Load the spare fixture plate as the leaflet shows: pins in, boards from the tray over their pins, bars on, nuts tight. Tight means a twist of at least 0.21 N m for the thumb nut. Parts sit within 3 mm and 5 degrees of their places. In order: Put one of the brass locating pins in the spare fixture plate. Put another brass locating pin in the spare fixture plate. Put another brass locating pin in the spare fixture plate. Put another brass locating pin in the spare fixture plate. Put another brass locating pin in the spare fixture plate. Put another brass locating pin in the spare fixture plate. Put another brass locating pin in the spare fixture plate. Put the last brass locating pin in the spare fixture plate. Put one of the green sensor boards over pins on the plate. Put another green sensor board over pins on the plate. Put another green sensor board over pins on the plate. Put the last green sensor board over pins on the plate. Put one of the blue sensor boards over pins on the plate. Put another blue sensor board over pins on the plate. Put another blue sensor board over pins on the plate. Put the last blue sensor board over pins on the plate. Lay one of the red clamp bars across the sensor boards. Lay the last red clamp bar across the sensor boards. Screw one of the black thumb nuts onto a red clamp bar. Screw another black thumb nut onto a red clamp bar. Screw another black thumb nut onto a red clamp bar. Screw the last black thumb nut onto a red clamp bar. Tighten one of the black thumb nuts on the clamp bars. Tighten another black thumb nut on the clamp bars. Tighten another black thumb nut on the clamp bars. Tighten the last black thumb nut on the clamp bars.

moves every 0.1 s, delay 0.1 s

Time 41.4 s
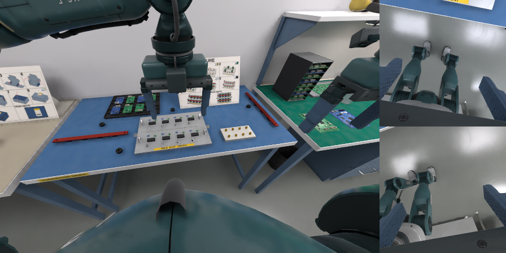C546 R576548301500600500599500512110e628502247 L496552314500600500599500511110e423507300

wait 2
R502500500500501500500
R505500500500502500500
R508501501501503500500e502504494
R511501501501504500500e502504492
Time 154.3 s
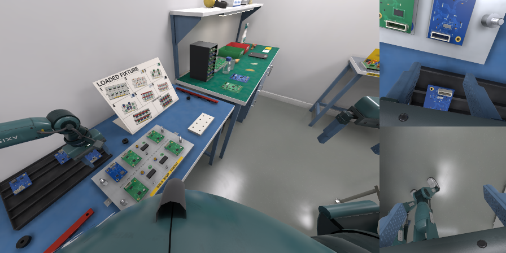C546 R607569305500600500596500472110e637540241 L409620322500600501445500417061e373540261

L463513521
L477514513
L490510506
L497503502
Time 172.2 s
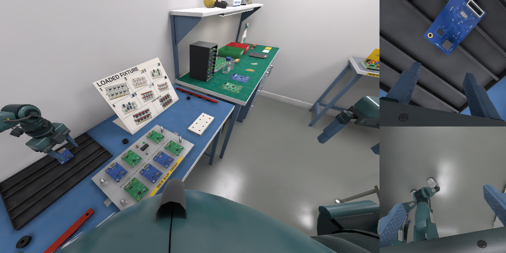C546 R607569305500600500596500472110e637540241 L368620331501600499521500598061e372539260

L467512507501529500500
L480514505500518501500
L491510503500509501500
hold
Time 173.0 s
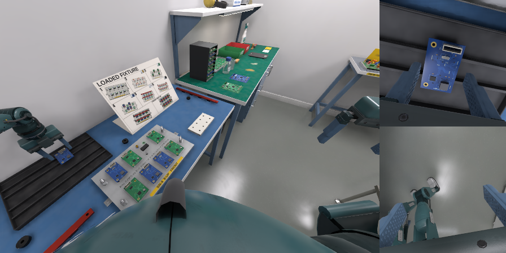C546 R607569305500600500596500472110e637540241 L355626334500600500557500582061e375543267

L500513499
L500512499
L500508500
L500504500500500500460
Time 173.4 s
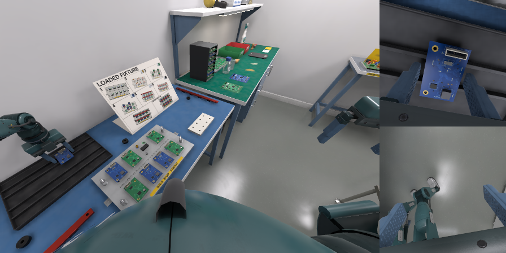C546 R607569305500600500596500472110e637540241 L355631333500600501556499583061e376546267

L500502500500500500460
L500501500500500500460
L500500500500500500490
L501499500500500500490
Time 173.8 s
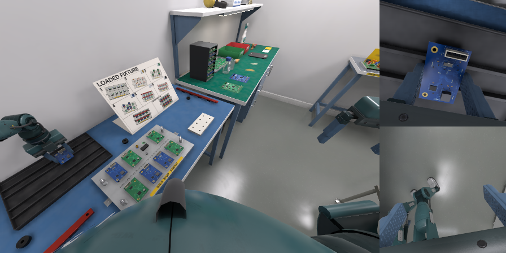C546 R607569305500600500596500472110e637540241 L355632333500600501556499583051e376546267

L506491501500500500490
L515483502
L535481504e496485496
L553485506
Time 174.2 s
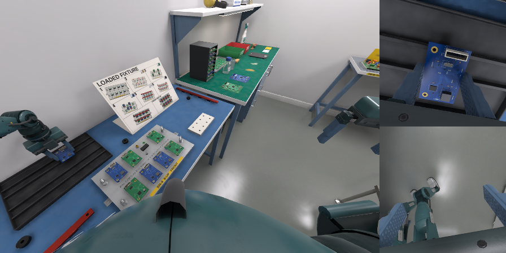C546 R607569305500600500596500472110e637540241 L360627334500600501556499583051e375544266

L562489507
L563491507499500500500
L564493508
L564494508
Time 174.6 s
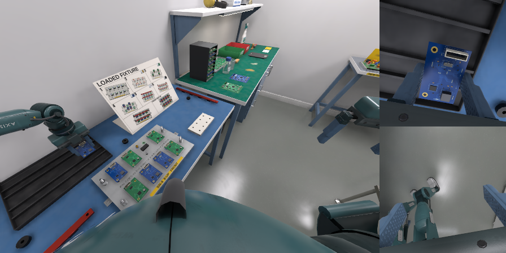C546 R607569305500600500596500472110e637540241 L387622337499600500556500583051e375539267

L564496508e513495523
L564497508e518494526
L564498507e521498530
L564499507e524499530
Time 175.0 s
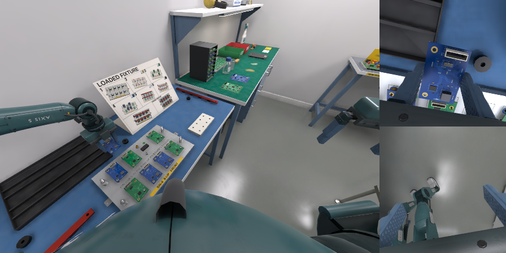C546 R607569305500600500596500472110e637540241 L415621340500600500556500583051e381537277

L564501507
L560504507
L546509505
L530513504
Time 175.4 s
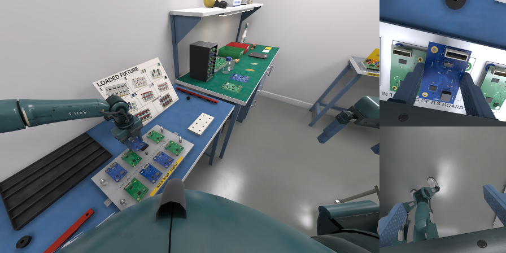C546 R607569305500600500596500472110e637540241 L439621343500600500556500583051e393538291

L513509502
hold
L500500500
hold
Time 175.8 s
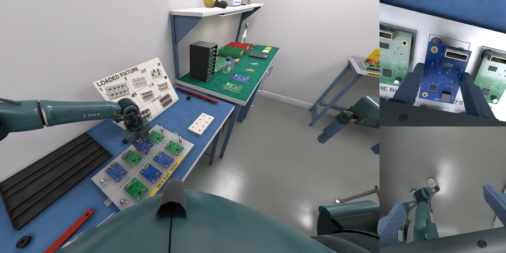C546 R607569305500600500596500472110e637540241 L447625344500600500556500583051e398540295

hold
L499502500500499500500
L499504501
L499505501
L500505500
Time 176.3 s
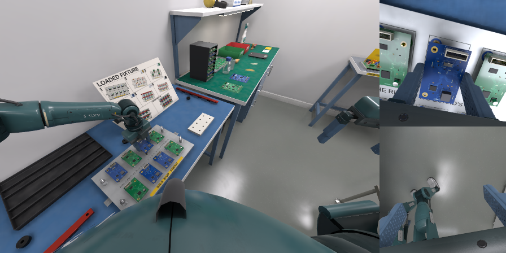C546 R607569305500600500596500472110e637540241 L447626344500600500555500583051e398541295

L500505500
L500504500
hold
hold
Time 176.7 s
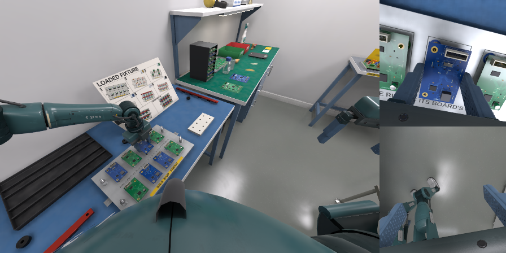C546 R607569305500600500596500472110e637540241 L447628344500600500555500583051e399542295

hold
L500501500
L500503500
L500503500
L500502500
hold
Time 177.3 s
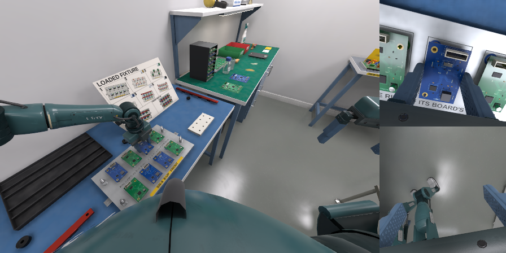C546 R607569305500600500596500472110e637540241 L447629344500600500555500583051e399543295

L499500500500500500514
L499500500500500500507
L500500500
hold
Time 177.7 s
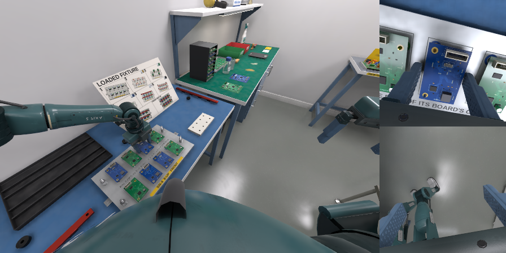C546 R607569305500600500596500472110e637540241 L447629344500600500555500583058e399543295

L500499500
L498490499
L494480497500498500500
L480476489500493500500
L464476480500488500500
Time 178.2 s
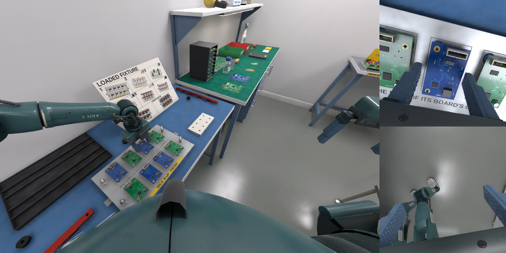C546 R607569305500600500596500472110e637540241 L446625344500600500554500584058e397540294

L454479474500486500500e465484464
L450482472500485500500
L450485471499484500500
L449488471499484500500
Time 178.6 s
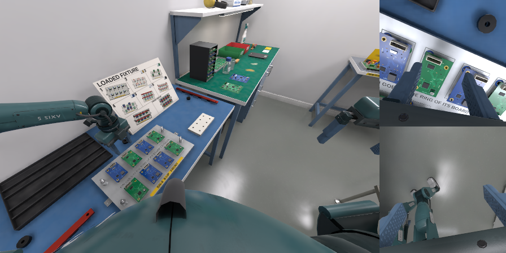C546 R607569305500600500596500472110e637540241 L430616335500600501539499592058e382534278

L448490471499483500500
L448492471499484501500
L448495471500484501500
L451497472500484500500
